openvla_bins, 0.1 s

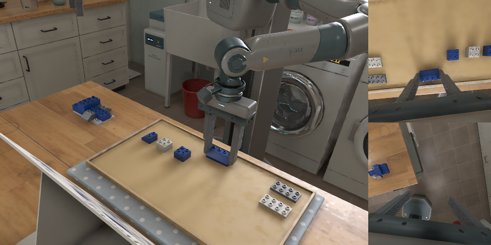R -397 -422 1157, -4 85 53, -45 -49 75, 128. L 92 79 806, -5 85 53, -81 -35 48, 63. Base. Camera 1390, 4 -85 -53

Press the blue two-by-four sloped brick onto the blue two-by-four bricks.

128 128 128 128 128 128 255 128 126 127 128 128 128 100 128 128 128
